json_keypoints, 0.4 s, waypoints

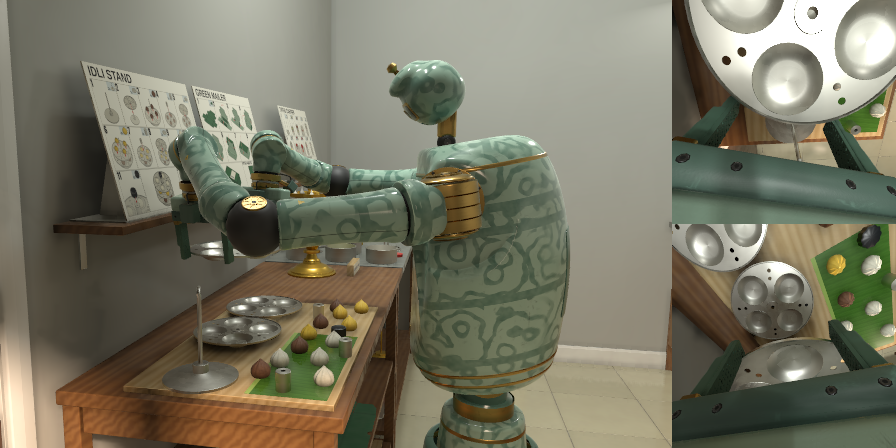R 505 -40 228, 5 15 -99, -97 25 -1, 97. L 554 145 228, -4 -14 -99, -97 24 1, 96. Base. Camera 73 1203 448, 20 -97 -14, -98 -20 1
{"right": {"points": [499.9, -57.3, 346.9, 561.9, -53.9, 228.8, 449.0, -25.1, 227.9]}, "left": {"points": [559.4, 161.9, 346.7, 498.1, 158.9, 228.4, 610.7, 131.1, 227.6]}, "base": [0.0, 0.0, 0.000]}

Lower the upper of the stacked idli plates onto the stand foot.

{"right": {"points": [498.3, 99.0, 336.6, 560.8, 105.1, 219.2, 448.9, 132.8, 217.7]}, "left": {"points": [556.7, 311.2, 337.6, 496.4, 306.5, 219.1, 607.8, 278.6, 219.2]}}
